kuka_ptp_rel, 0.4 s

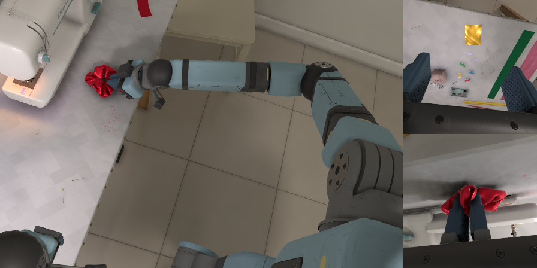R joints -1 54 -15 96 36 -37 23, 572 -547 780, 71 0 -70, 0 100 0, 7. L joints 82 14 -82 100 83 -97 85, 511 -26 1050, 0 0 -100, 0 100 0, 94. Torso joints 315. Camera 363 -24 1775, -6 -41 -91, -95 -26 18

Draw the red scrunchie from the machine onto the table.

R: GRIP(57.3)
